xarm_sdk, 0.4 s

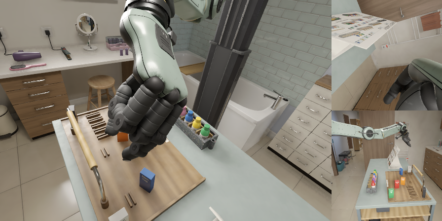R 887 397 344, 59 -4 -81, 6 100 0, 18, tips 20 30 149, 20 83 150, 8 52 89, -14 48 80. Base. Camera 966 550 527, -57 -55 -61, -75 65 12
arm.set_servo_cartesian([887.0, 397.0, 343.9, -179.7, 36.0, 176.8])
arm.set_gripper_position(134)
arm.move_thumb(19.7, 30.1, 148.6)
arm.move_index(19.9, 82.6, 150.0)
arm.move_middle(8.2, 52.1, 89.2)
arm.move_ring(-13.6, 48.4, 79.6)
base.move(0.0, 0.0, 0.0)

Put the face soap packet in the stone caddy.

arm.set_servo_cartesian([887.2, 397.2, 296.6, -179.6, 36.0, 176.8])
arm.set_gripper_position(135)
arm.move_thumb(19.6, 30.2, 148.7)
arm.move_index(19.9, 81.9, 149.9)
arm.move_middle(8.2, 52.0, 89.9)
arm.move_ring(-13.6, 48.4, 79.2)
